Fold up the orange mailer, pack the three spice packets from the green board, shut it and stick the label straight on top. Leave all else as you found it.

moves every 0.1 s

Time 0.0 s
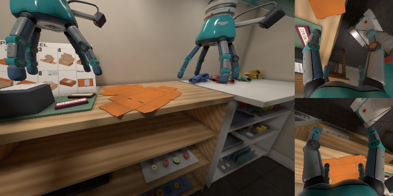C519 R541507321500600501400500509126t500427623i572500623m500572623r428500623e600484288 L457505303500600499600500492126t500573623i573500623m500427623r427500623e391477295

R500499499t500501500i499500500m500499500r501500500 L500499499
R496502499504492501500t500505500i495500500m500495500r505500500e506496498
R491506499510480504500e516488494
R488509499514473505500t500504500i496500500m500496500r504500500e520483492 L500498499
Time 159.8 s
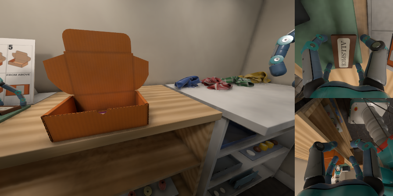C519 R557504285457590505431470434047t500470623i530500623m500530623r470500623e641477248 L375536322500600500428500570101t500557623i557500623m500443623r443500623e359462255

Li489500500m500511500
Lt500492500i489500500m500511500r512500500
Lt500496500i488500500m500512500r512500500
Lt500497500i488500500m500512500r512500500
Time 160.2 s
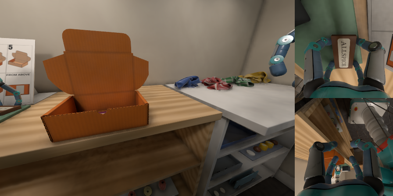C519 R557504285457590505431470434047t500470623i530500623m500530623r470500623e641477248 L375536322500600500428500570077t500546623i544500623m500455623r456500623e359462255

Lt500506500i499500500m500501500r501500500
Lt500501500i495500499m500506499r508500499
Lt500494499i489500497m500513497r515500497
Lt500490499i483500496m500518496r519500496
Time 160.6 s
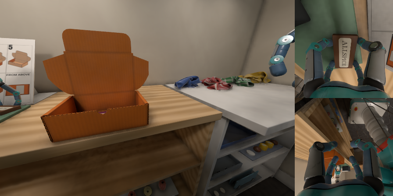C519 R557504285457590505431470434047t500470623i530500623m500530623r470500623e641477248 L375536322500600500428500570077t500547623i540500623m500458623r457500623e359462255

Li485500497r519500496
L500497499
L500488499i488500498r518500497
L501476499
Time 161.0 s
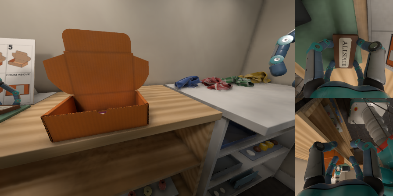C519 R557504285457590505431470434047t500470623i530500623m500530623r470500623e641477248 L375535322500600500428500570074t500546623i538500622m500459623r457500623e359462254

L502457499500498500500
L506443496500496500500
L522447486500496500500
L540462476500496499500
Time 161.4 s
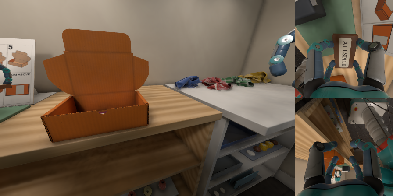C519 R557504285457590505431470434047t500470623i530500623m500530623r470500623e641477248 L380515320500600500425500566073t500545623i537500622m500459623r457500623e359456251

L550479471500495500500
L556491471499495500500
L561496474499496499500i490499498m499516497r518499497
L563497478500497499500i489499498m498516497r518499497
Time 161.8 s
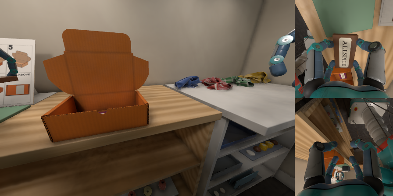C519 R557504285457590505431470434047t500470623i530500623m500530623r470500623e641477248 L403509308500600500421500561073t500545623i538500623m500459623r457500623e359454251

L564498483500496500500i489499498m498515498r518499497e513503535
L565499489499496500500i488499498m498515498r518499497e519505546
L565501497499496499500i488499498m498515498r518499497e529507554
L565504503500496499500i488499497m498515497r517499496
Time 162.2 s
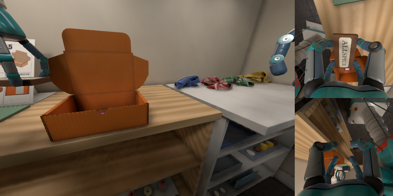C519 R557504285457590505431470434047t500470623i530500623m500530623r470500623e641477248 L432509304500600500418500557074t500546623i539500623m500459623r458500623e368456270

L564507510500496500500i488499498m498515497r517499497
L562510515500496500500i488499498m498515497r517499497
L560515519500495499500i488499498m498515497r517499497
L555522520500495499500i488499498m498515497r517499497
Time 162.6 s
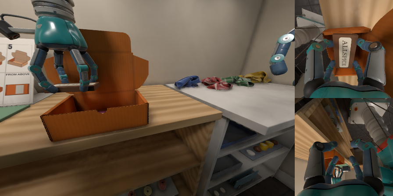C519 R557504285457590505431470434047t500470623i530500623m500530623r470500623e641477248 L459515310499600500414500551074t500546623i539500623m500459623r458500623e389462293

L538538517500496499500i487499498m497515497r517499497
L520549512501496500500i487499498m497515497r517499497
L506539506i487499498m497515497r517499497
L501521501i488499497m497515497r517499497
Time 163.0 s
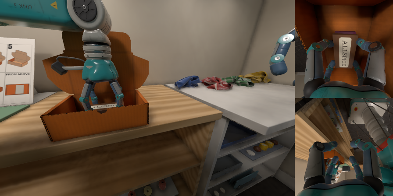C519 R557504285457590505431470434047t500470623i530500623m500530623r470500623e641477248 L470532315499600500411499546074t500546623i539500623m500459623r458500623e401472300

L499508499i488499497m497515497r517499497
L499504499i488499497m497515497r517499497
Li488499498m497515497r517499497
Li488499498m497515497r517499497
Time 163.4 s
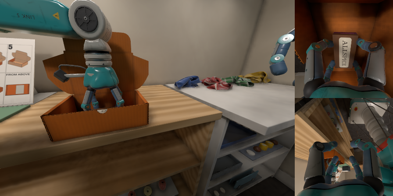C519 R557504285457590505431470434047t500470623i530500623m500530623r470500623e641477248 L470535316500600500411499546074t500546623i539500623m500459623r458500623e400474300

Li488499498m497515497r517499497
Li488499498m497515497r517499497
Lt500495500i491499499m498512498r513499498
Lt500498500i497500500m499504500r505500500
Lt500501500i501500500m500499500r499500500
Lt500502500i502500500m500498500r498500500
Lt500503500i503500500m500497500r497500500
Lt500504500i504500500m500496500r497500500
Lt500505500i510500500m500492500r494500500
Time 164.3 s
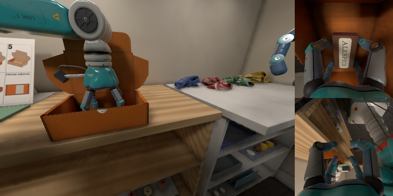C519 R557504285457590505431470434047t500470623i530500623m500530623r470500623e641477248 L470535316500600500411500546082t500550623i543500623m500455623r454500623e400474300

Lt500503500
Lt500499500i506500500m500496500r497500500
Li502500500m500499500
L500495499
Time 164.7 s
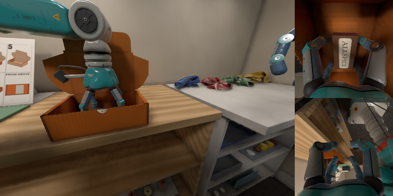C519 R557504285457590505431470434047t500470623i530500623m500530623r470500623e641477248 L470535315500600500411500546089t500552623i551500623m500449623r449500623e400474300

L500476499e499484499
L500458499
L501458496
L497468492500499500500t500504500i504500500m500496500r496500500
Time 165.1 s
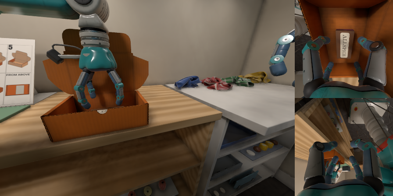C519 R557504285457590505431470434047t500470623i530500623m500530623r470500623e641477248 L470523315500600500411499546089t500551623i551500623m500449623r449500623e400466299

L476476487500493499500t500512500i513500500m500488500r487500500
L452480481499487499500t500512500
L440482477499484500500
L440483478500484500500
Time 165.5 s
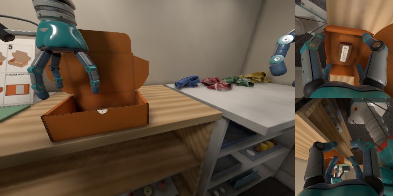C519 R557504285457590505431470434047t500470623i530500623m500530623r470500623e641477248 L453514308500600500405500531111t500563623i562500623m500438623r438500623e384461289

L439484481500484500500
L437486484499484500500m500499500
L436490488499483500500
L436493492500483500500
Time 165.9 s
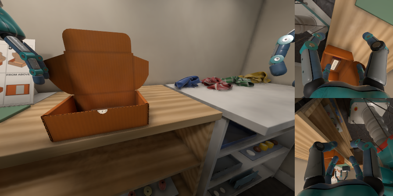C519 R557504285457590505431470434047t500470623i530500623m500530623r470500623e641477248 L426509301501600500400501507113t500564623i563500623m500437623r437500623e364455263

L434493494500484500500
L434494495500484501500
L435495495500484501500
L435495496500484500500
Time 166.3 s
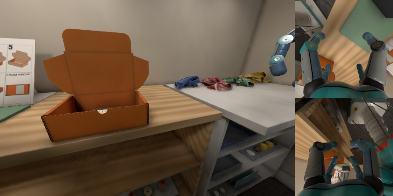C519 R557504285457590505431470434047t500470623i530500623m500530623r470500623e641477248 L397507299500600500402500482114t500564623i563500623m500437623r437500623e358450238

L435495497500484500500
L434496498500484500500e501496476
L434497500500484501500e500500485
L434498501500484501500e500501493
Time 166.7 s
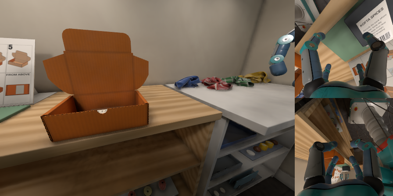C519 R557504285457590505431470434047t500470623i530500623m500530623r470500623e641477248 L368506298501600500409501459114t500564623i563500623m500437623r437500623e358447226

L435498501500484500500
L435498501500484500500
L435498502500483501500
L436500502500483501500
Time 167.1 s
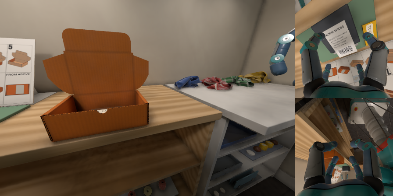C519 R557504285457590505431470434047t500470623i530500623m500530623r470500623e641477248 L339505299501600500422500437114t500564623i563500623m500437623r437500623e358448229

L437507501500484501500
L441517499500484500500
L456535499500483500500
L472546499500484501500
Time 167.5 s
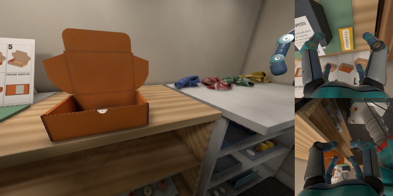C519 R557504285457590505431470434047t500470623i530500623m500530623r470500623e641477248 L315514298501600500440500420114t500564623i563500623m500437623r437500623e357454240

L487532499500490501500
L496510499
hold
hold
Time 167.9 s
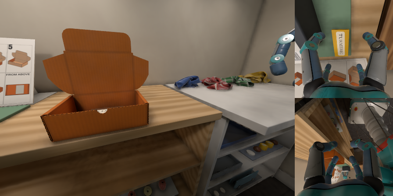C519 R557504285457590505431470434047t500470623i530500623m500530623r470500623e641477249 L311522298500600500448500415114t500564623i563500623m500437623r437500623e356457243

L500514500
L500528499500499500500
L500529499500499500500
L500520500
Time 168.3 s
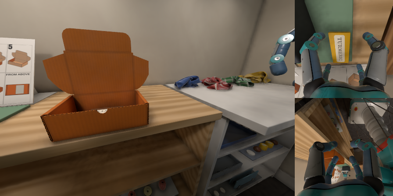C519 R557504285457590505431470434047t500470623i530500623m500530623r470500623e641477248 L311532298500600500448500414114t500564623i563500623m500437623r437500623e356459244

L501514500
L500512500
L500506499
hold
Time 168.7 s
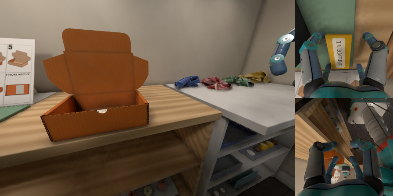C519 R557504285457590505431470434047t500470623i530500623m500530623r470500623e641477249 L311536298501600500448500414114t500564623i564500623m500437623r437500623e356461245

L500502499
Li500500501
hold
L500500499
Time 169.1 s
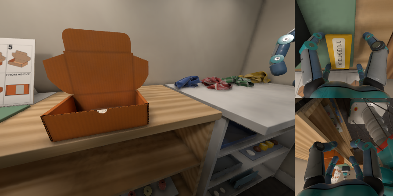C519 R557504285457590505431470434047t500470623i530500623m500530623r470500623e641477248 L311536298501600500449500414114t500564623i564500623m500437623r437500623e356461246

L500498499
hold
hold
hold
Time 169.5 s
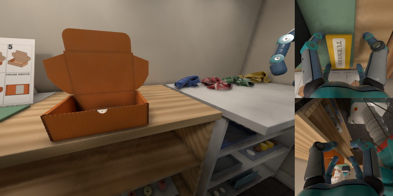C519 R557504285457590505431470434047t500470623i530500623m500530623r470500623e641477249 L311536298501600500448500414114t500564623i563500623m500437623r437500623e356461245

hold
hold
Lt500491500i492500500m500508500r508500500
Lt500488500i489500500m500512500r512500500
